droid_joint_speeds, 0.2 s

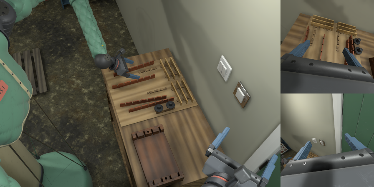R joints 45 32 -3 104 -100 66 -25, 879 -304 692, 65 75 -12, 76 -65 7, 110. L joints 56 73 -103 128 -8 -68 -71, 599 409 148, 77 22 -60, 29 -96 2, 110. Torso joints 889. Camera 612 -566 1285, 1 58 -81, 100 -2 0

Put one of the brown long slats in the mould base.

[0.00, 0.00, 0.00, 0.00, 0.00, 0.00, 0.00, 0.00, 0.07, 0.02, -0.10, -0.01, 0.01, -0.02, 0.04, 0.00, 0.000]
